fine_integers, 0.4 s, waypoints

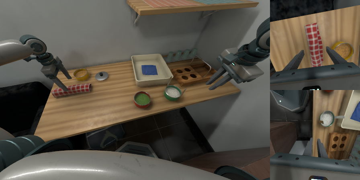R 474 -325 205, 16 -4 -99, 95 27 14, 20. L 473 524 92, 0 0 -100, 93 37 0, 101. Base. Head 8 52. Camera 128 11 547, 61 9 -79, 14 -99 0
47354,-32528,20522,18032,23801,944,1972,47259,52394,9171,17623,26006,-7,10070,0,0,0,1401,9079

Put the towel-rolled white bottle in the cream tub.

47367,-32511,20496,18035,23800,936,1972,46493,52373,2236,17616,25998,-34,10070,-2,-5,4,1399,9079
